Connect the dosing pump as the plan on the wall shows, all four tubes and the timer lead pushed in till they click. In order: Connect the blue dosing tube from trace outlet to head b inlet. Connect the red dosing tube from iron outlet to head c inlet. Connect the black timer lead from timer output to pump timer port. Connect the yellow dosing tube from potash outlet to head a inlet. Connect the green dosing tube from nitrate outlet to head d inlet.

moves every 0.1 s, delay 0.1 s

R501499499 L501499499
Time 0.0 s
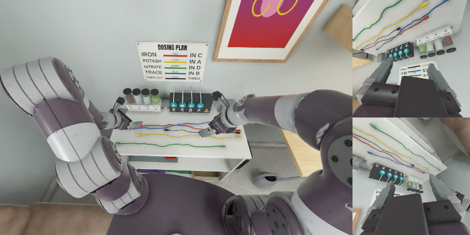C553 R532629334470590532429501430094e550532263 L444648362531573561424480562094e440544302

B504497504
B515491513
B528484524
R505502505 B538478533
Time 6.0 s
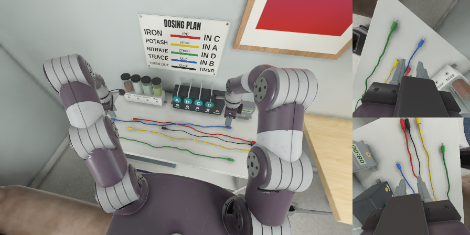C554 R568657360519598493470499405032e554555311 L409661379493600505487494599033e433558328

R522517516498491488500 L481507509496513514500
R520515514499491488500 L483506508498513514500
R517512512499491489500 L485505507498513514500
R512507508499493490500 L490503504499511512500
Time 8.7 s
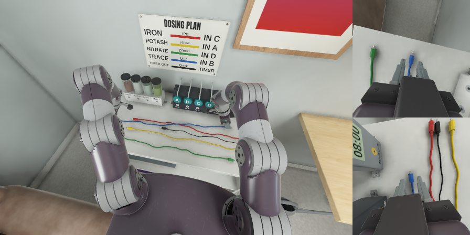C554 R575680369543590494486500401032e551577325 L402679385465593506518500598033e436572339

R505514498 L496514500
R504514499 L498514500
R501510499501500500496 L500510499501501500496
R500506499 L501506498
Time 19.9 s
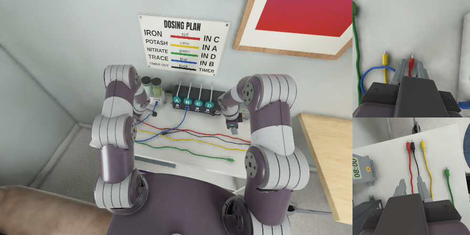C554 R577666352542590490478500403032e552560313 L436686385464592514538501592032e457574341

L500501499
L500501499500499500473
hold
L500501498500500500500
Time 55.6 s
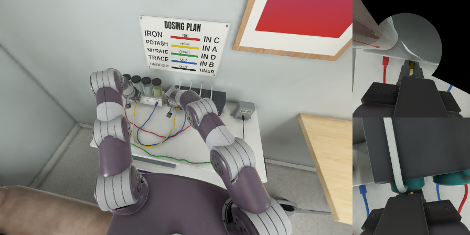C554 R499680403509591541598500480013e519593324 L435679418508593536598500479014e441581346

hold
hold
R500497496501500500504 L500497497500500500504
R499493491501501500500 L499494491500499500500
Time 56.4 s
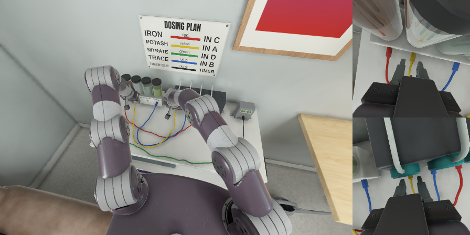C554 R499675396512590541596500471032e518584319 L433674412505593537599500487033e441572341

R530490488499517500500 L491490496499484501500
R535494479500517500500 L488494489499484500500
R536497465500518499500 L484497476500484500500
R535498458500518499500 L482497470500483501500
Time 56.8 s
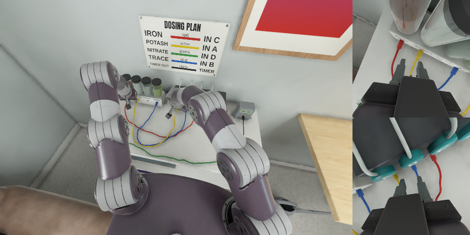C554 R509672390521590537587500450032e521578317 L429671409497593537600500509033e441569339

R535498457499517500500 L482497469500483501500
R535499459499517500500 L483499470500484500500
R535500459499518499500 L483500471499484500500
R535500459499518499500 L482499470499484500500
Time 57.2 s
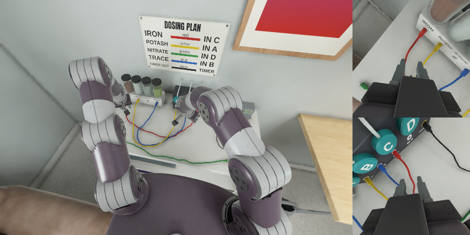C554 R526671370531590530569501427032e527567309 L420671395487593535593499536033e438562334

R535499458499518500500 L482498470500484501500
R535499457499518500500 L482498469499483501500
R535499458499518499500 L483498469499483501500
R534500458499518499500 L483499469500483501500
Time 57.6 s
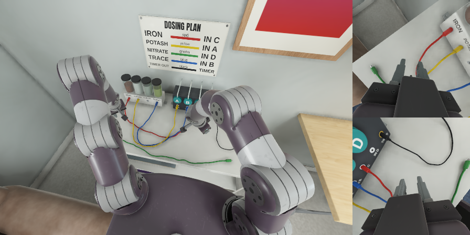C554 R541671352538590520547500412032e534561303 L411671382479593530581500558033e436559328

R534500458499518500500 L483500469500483500500e495498488
R534500458499518500500 L483500469499483500500e494496491
R533501459500518499500 L484501469499483500500
R532505460500518499500 L485505471500484501500
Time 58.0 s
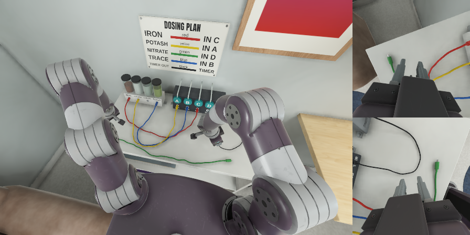C553 R554671337541591511525500403032e539558298 L404671371473593524566500575033e434558324

R529510462499518500500 L486509473500484501500
R523516470499517500500e510508507 L489515478500483500500e497506498
R516519480499517499500 L493519484500484500500
R508516488499515499500 L496517492499487501500
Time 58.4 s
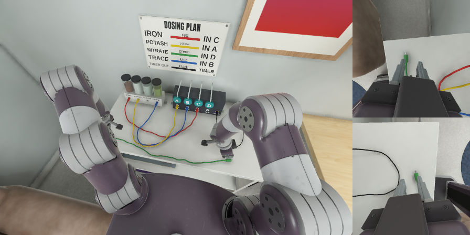C553 R566676322542591499499500400032e545559297 L398675360468593517545499589033e431561322

R503511495500511500500 L499511496499490501500
R501505497500506500500 L500504497500494500500
R501501498
hold
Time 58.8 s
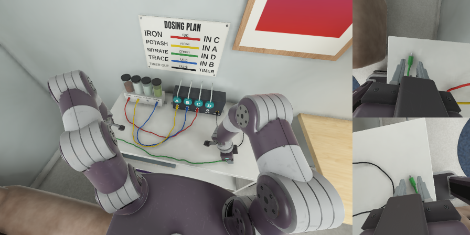C554 R568681318542590491481499402032e546564300 L396681357465593511531500595033e431566323

hold
R499500499501495500500
R498500499501490500500 L500499500
R497499499501487500500 L499499499
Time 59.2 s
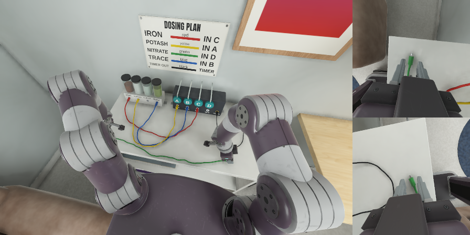C554 R568682318543590494487500401032e545564299 L396681357465593511531500595033e431566323

R496501499501486500500 L499501499
R497509499500489500500 L499508499
R499515499500494500500 L500514499
R500514500 L500512499
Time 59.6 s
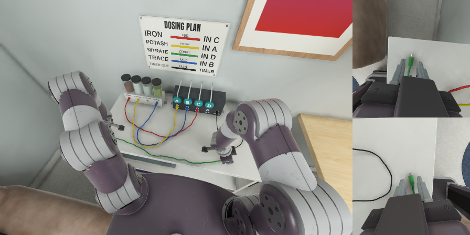C553 R566684319543590502504500400032e544567298 L396684358465593511531500595033e430569325

R501509500500499501496 L500507499500500500496
R501505499 L501503499
R500502498501500500500 L501501499
L501501499
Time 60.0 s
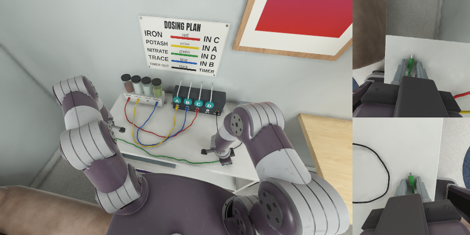C553 R566688319543590503505500400028e544569299 L395687358465593511531500595028e429571325

hold
hold
R500502498500500501472 L501501499500500500472
hold
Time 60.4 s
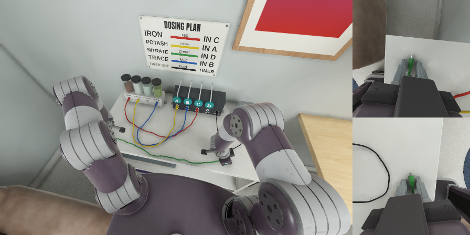C553 R566688319543590503506501400028e544569299 L395687358465593511531500595027e429571325

hold
hold
hold
hold
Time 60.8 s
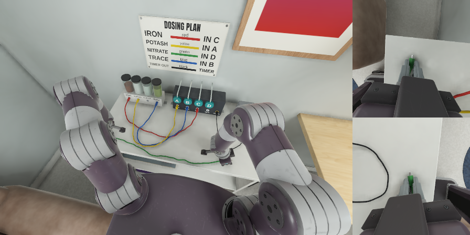C553 R566688319543590503506500400013e544569299 L395687358465593512531500595013e430572325

R501491501500498500500 L502491499500502500500
R500480504500495500500 L503480501500506500500
R498471510500490500500 L509470508500512500500
R495469518500485499500 L516467514500517500500
R493473526500483499500 L523472520500519500500
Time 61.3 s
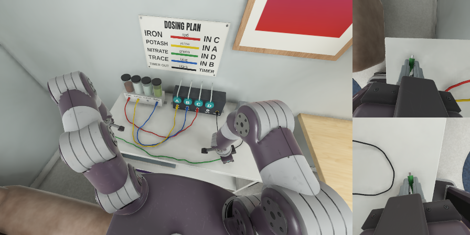C554 R565680321542590507514501401013e544562295 L397680359466593515540500592013e432565322

R491479533500483500500 L527480525499519500500
R489488536500483500500e499499499 L529488527499519499500
R489495536500483500500 L530495527500519499500
R488497535501483500500 L530498527501520500500
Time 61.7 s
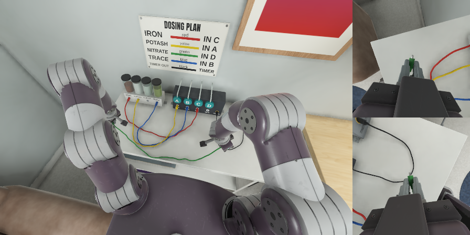C554 R561671335540590517540500408013e543558294 L408671370471593523565501576013e437557324

R488498534501483501500 L530499527501520500500
R489499534501483501500 L531499526500519499500
R489499535501483500500 L531499526500519499500
R488499536501482500500 L531500526501520499500e511507508
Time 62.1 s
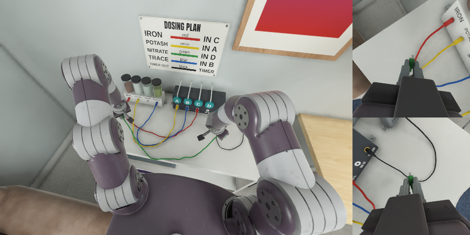C553 R555671353533590528564500423013e542560300 L424670383481593531586501551013e444558331

R488499535500482500500e499505517 L530500526501520500500e506506501
R489499533500483500500 L530499525501520500500
R488500534501483501500 L531500525500519499500
R489504535501483501500 L531505525500519499500
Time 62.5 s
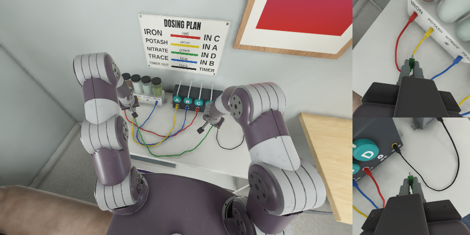C554 R550669366526590534580499441013e542560306 L435668393489593535596501527013e447559333

R491508534501483500500 L529509525501520499500
R493513530501483500500 L524513524501520499500
R496516525501483500500 L518514520501519499500
R499513517501486500500 L512512514501516499500
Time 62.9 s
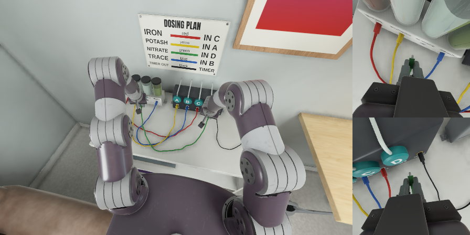C554 R546673381516590540593499464013e542566315 L447673404500593536600501498013e450566339

R500508509501489501500 L507508508501512500500
R500504503501494501500 L503503503501507500500
hold
L500499499
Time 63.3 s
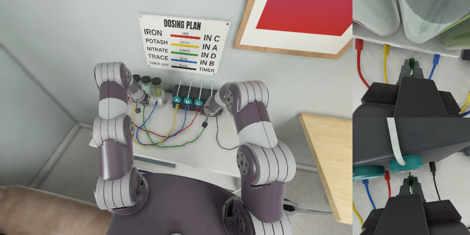C554 R545678387509590543598500480013e544570319 L450677408507593536598500479013e450571342

hold
hold
hold
R501500498
R501500497
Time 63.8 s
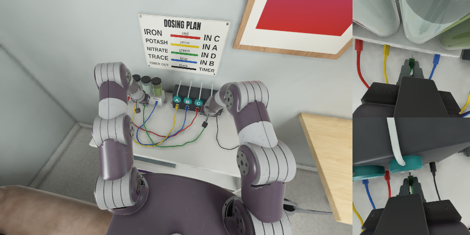C554 R545678387509590543598500479013e545570319 L450677408507593536598500479013e450571342

hold
hold
hold
R502500503499500500500 L501499502
R504500506 L500499504
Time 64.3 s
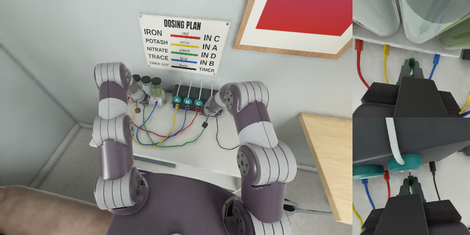C554 R545678386509590543598500479013e545570319 L450677408507593536598500479013e450571342

R503500506 L501499505
R502499506 L502499506
R502499507 L502498507
R502499508 L502498508
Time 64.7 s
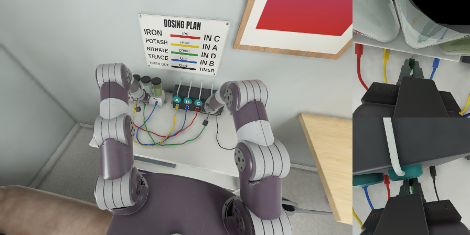C554 R546678389509591542598500479013e545571321 L450677411507593536598500479013e450573343

R503498511 L503498512
R504498515 L504498516
R504498517 L504498517
R504498518 L504498517
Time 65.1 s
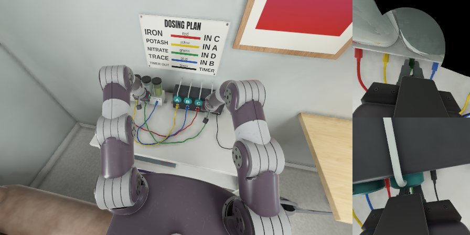C553 R547678394509591540598500479013e546574326 L451677416507594534598500479013e451577347

R503498514 L503498515
hold
hold
R502498507 L502499507
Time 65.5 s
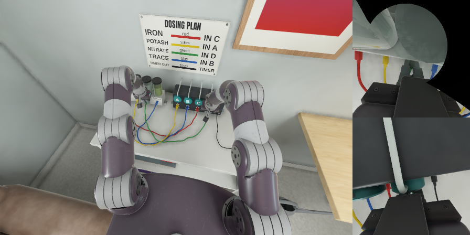C553 R548678395509592539598499479013e547575327 L452677417507594533598500479013e451578348

R501499500 L500499500
R500499498 L500499498
R500499497501500500515 L500499498501500500515
L501499498
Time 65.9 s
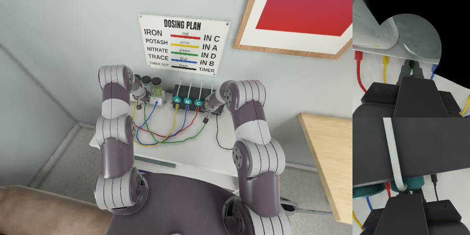C554 R547678393509591541598500479013e546573323 L451677414507593536598500479013e450575344

hold
R501498498
R500495496500500500504 L500495497500500500504
R499480491 L499480491
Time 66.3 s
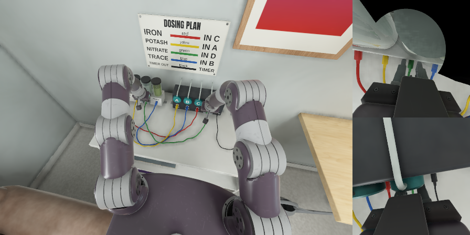C554 R547678392509590542598500480028e546573323 L451677414508593536598500479028e450575344

R498463485499500500500 L498463486
R500452482498500500500 L500451483
R503450482497500500538 L505449482499500500538
R509459481497500501500 L514458480498500500500
